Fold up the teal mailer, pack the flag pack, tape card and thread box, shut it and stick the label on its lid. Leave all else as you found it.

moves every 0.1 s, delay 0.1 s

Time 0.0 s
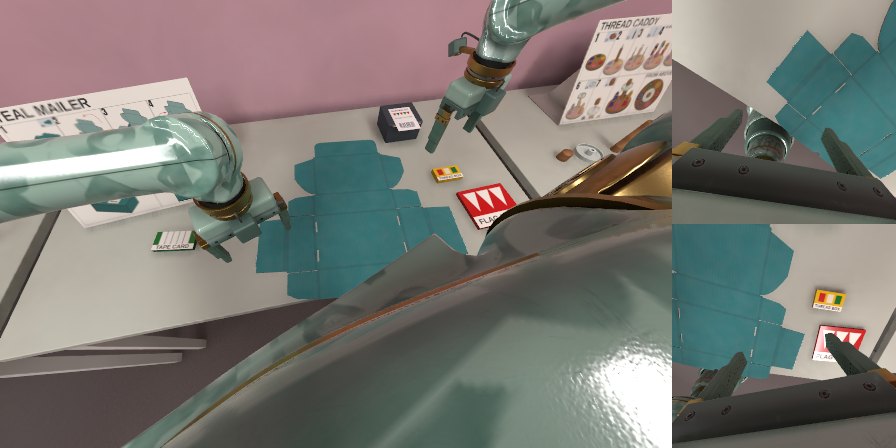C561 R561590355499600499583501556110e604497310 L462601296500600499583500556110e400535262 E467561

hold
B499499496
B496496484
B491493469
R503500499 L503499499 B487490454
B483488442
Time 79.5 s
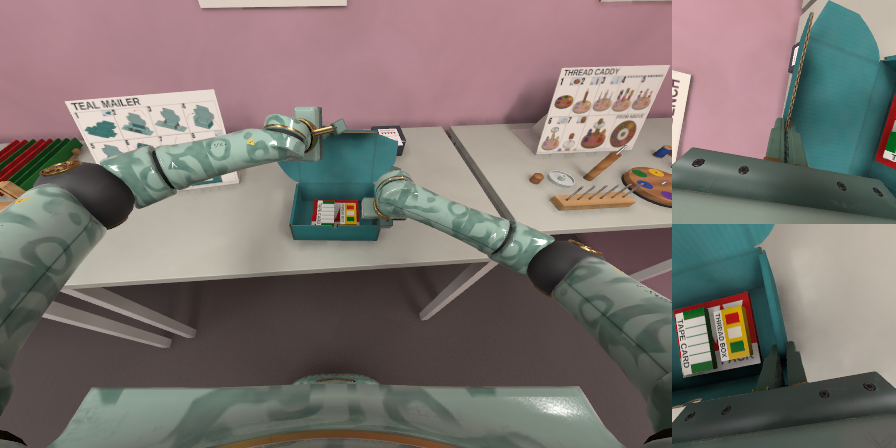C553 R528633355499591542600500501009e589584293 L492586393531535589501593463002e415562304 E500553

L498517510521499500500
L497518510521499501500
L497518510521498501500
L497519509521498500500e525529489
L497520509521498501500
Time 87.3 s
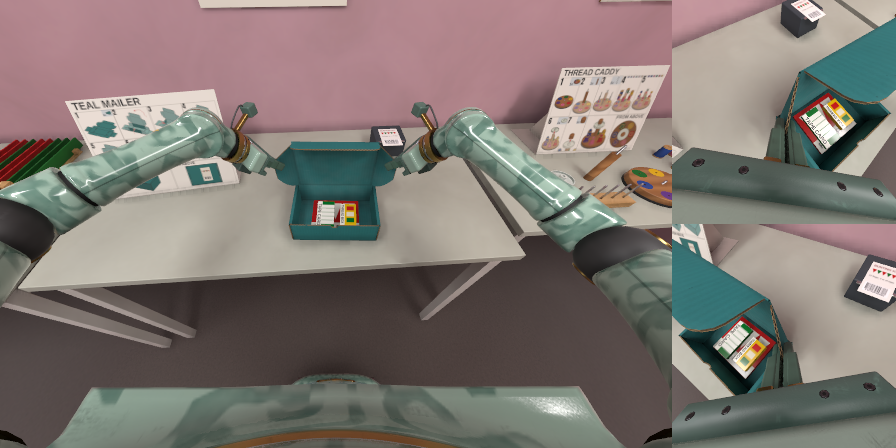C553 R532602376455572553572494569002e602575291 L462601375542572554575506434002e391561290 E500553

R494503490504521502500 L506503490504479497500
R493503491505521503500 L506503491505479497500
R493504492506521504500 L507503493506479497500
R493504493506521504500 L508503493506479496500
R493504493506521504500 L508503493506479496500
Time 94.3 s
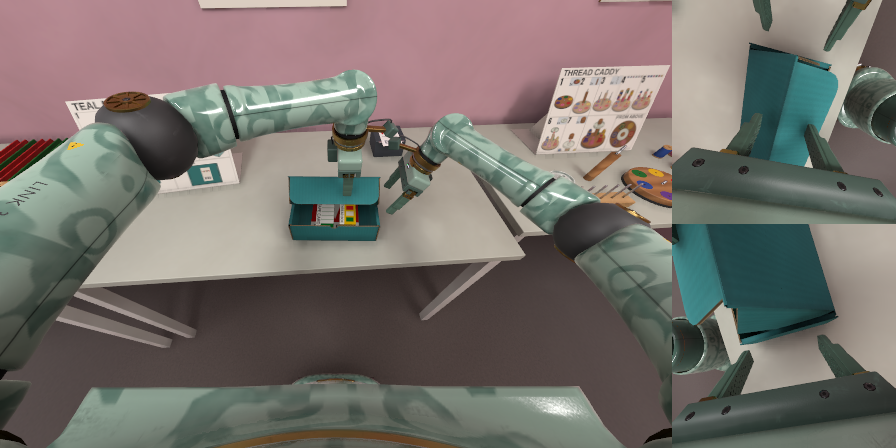C553 R532621364454589499499501600090e591570300 L505600358500599513502513401060e445540311 E500553

R490520500501499501500
R494516500
R497510500
R499504500
hold
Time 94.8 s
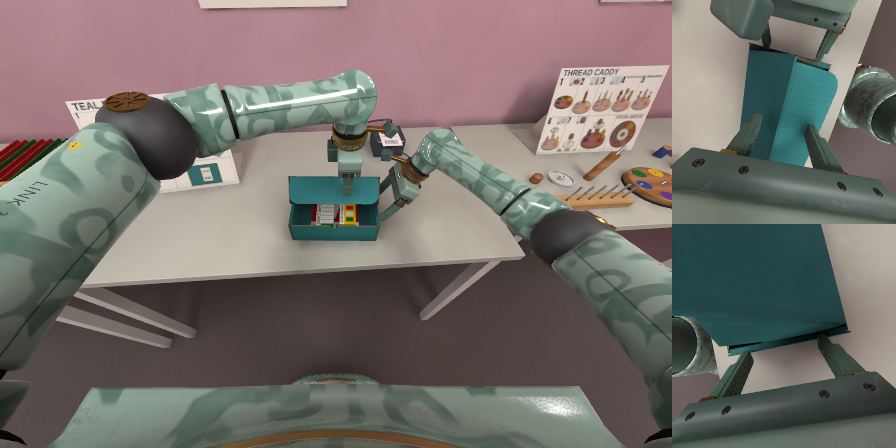C553 R529628364452588499498500600090e587574300 L505600358500599513502513401060e445540311 E500553

hold
R500504499
R500506499 L500501500501500500495
L499509497507501500500
L497517493513501501492
L497521493516501500500
L498522496516500500496
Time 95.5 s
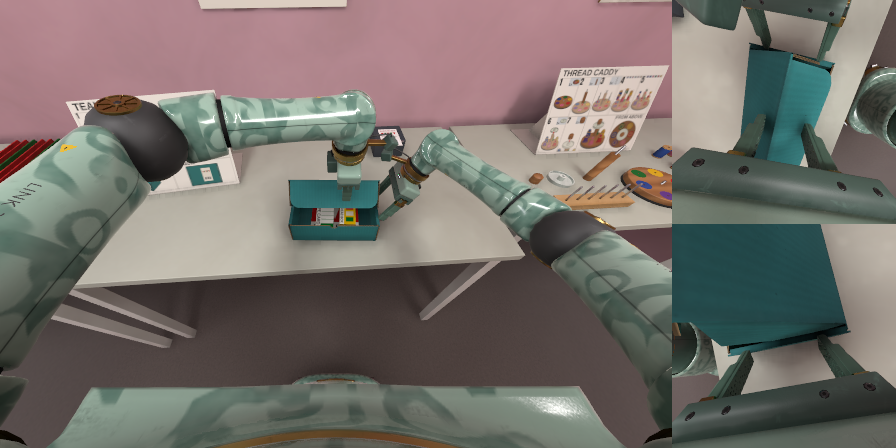C553 R529628365452588499498500600090e587574300 L505606356500596529501529404051e439541312 E500553

L499521499516500500500
L499518501517500500500
L499517500517500500497
L500516498517500500500
L500517495517500500500
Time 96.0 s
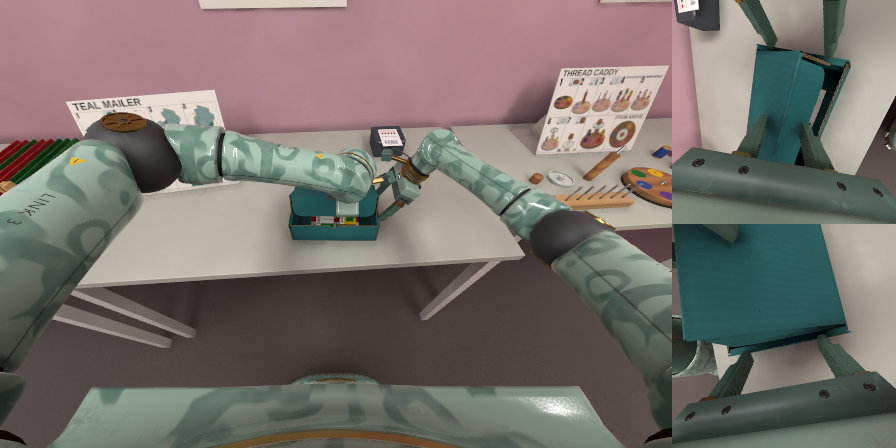C553 R529628365452588499498500600090e587574300 L504615355500582558500558418045e437547311 E500553

L500517493515500500505
L500514492503500500500e504505500
L500508493490500500504
L499505493484500500500
L499505493483500500503
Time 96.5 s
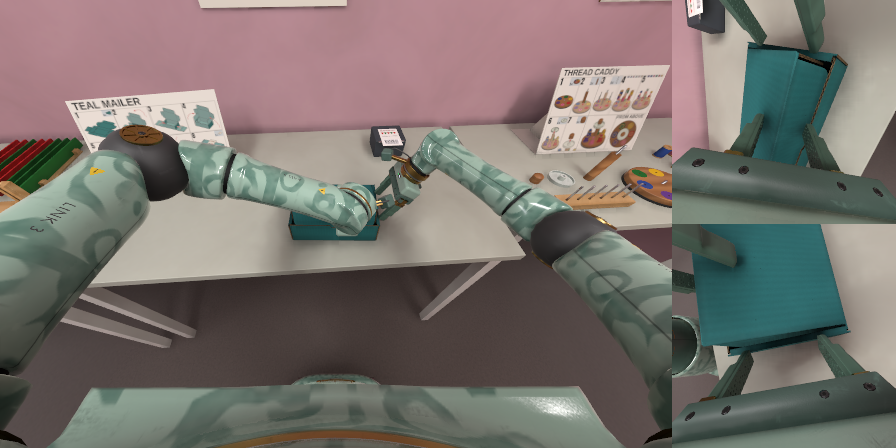C553 R529628364452588499498500600090e588574300 L504620350500582557500557418055e438548311 E500553

L500506492482500500500
L500506492482500500504
L500506492483500500500
L500507493483500501500
L500512493485500500500
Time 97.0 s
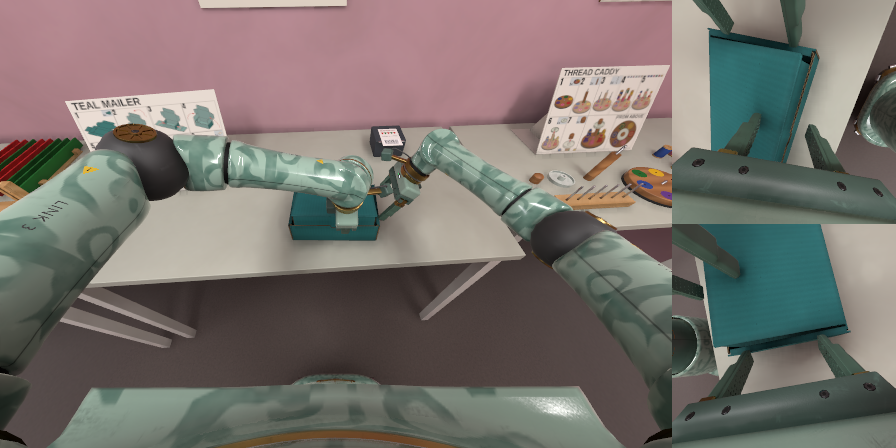C553 R529628364452588499498500600090e588574300 L505623346500596528500528404062e439549311 E500553

L500517494488500500500
L500515497493500500500
L500509499
hold
L499502500
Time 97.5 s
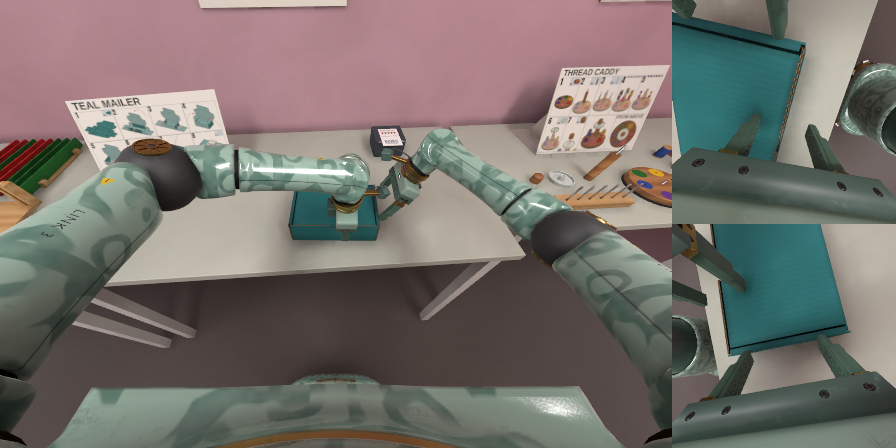C553 R529628364452588499498500600090e588574300 L505629345500598518500518402062e440553310 E500553

hold
hold
R504496499 L499490501
R508485499 L499479501
R509475499500501499500 L500473500
R509475498 L500475499
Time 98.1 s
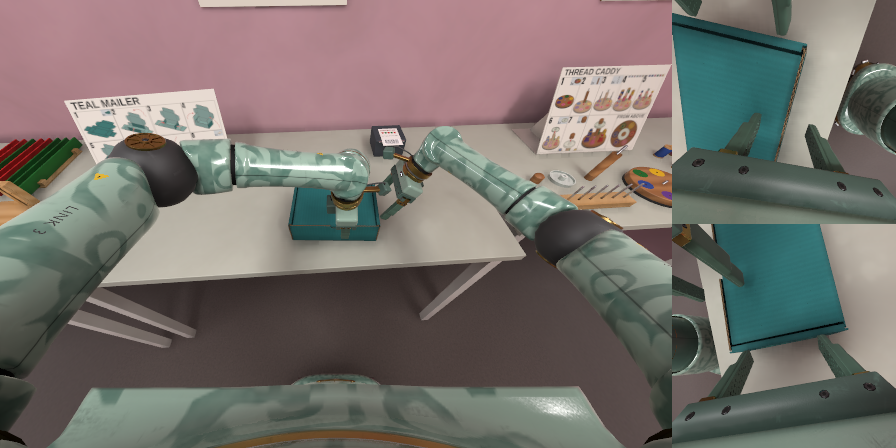C553 R531624364453588499498500600090e591571299 L504623344500598518500518402062e439549310 E500553

R506485499500501500500 L500484499
hold
hold
hold
R500499499
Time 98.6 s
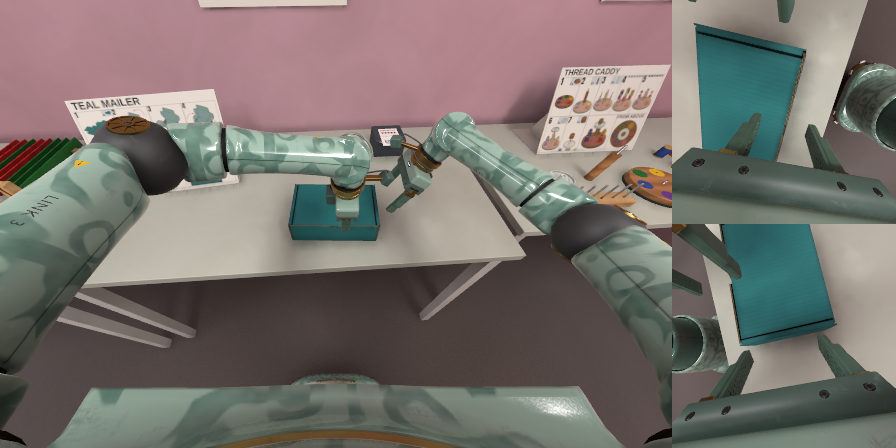C553 R533618364453588500500500600090e592570300 L504618344500598517500517402062e438546311 E500553

hold
hold
hold
L501499499
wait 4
B503499501
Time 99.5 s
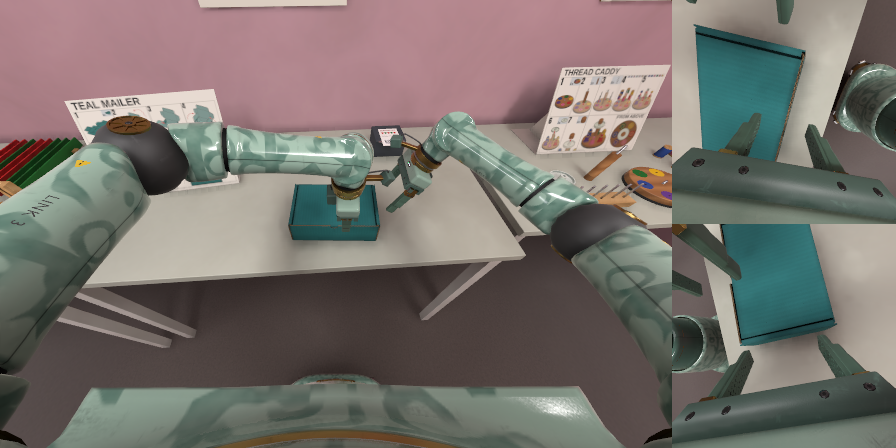C553 R533618364453588500500500600090e592570299 L505618344500598517500517402062e439546311 E500553

B506498501
B509497502
B511496503
B514495504
B516495504
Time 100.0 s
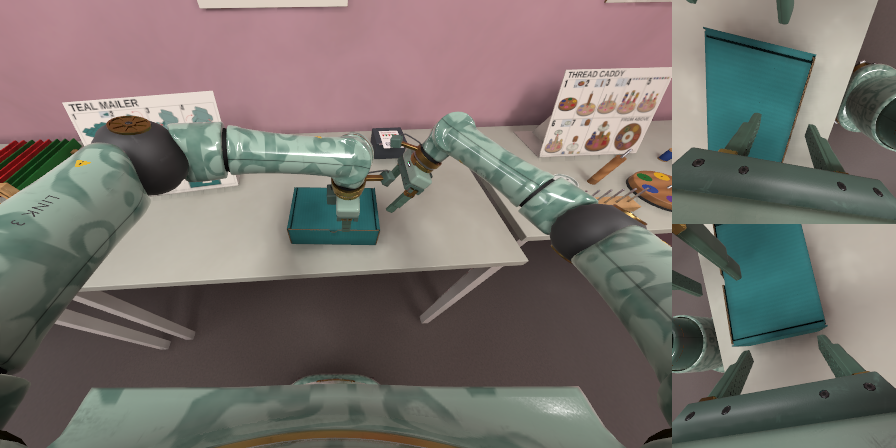C553 R533618364453588500500500600090e593570300 L505618344500598518500518402062e439546311 E500553

B518494504
B520493505
B522493506
B523493506
L499500500 B523492506
